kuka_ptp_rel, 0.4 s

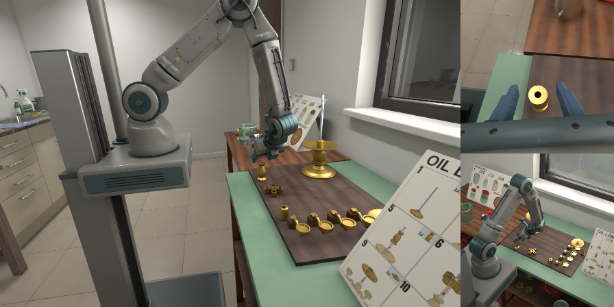R joints 7 46 -6 121 60 54 13, 435 67 102, -13 69 -71, 98 19 1, 55. Torso joints 605. Base. Camera 224 -772 422, 10 94 -32, 99 -13 -6

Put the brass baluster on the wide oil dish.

PTP_REL {A1 1.34, A2 6.66, A3 1.59, A4 -2.27, A5 2.70, A6 -2.88, A7 -4.51}
